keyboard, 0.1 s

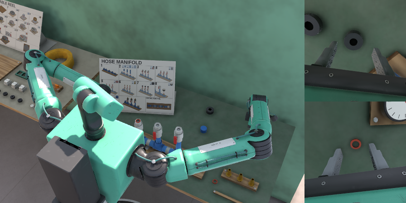R 451 1410 1151, 1 100 0, -37 0 -93, 54. L -304 1392 1231, -1 100 0, 100 1 0, 72. Base. Camera 1443, -3 71 70, 100 5 0

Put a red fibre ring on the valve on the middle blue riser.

R> d1 f5 s1 e3
